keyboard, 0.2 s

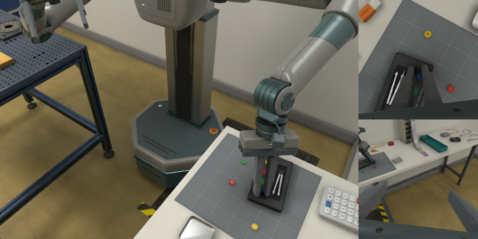R -334 366 750, 34 49 -80, -94 12 -32, 128. L 212 641 405, 1 95 -31, -100 0 -5, 15. Camera 1475, 0 69 72, 100 0 0

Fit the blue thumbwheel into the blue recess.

L> f2 x2
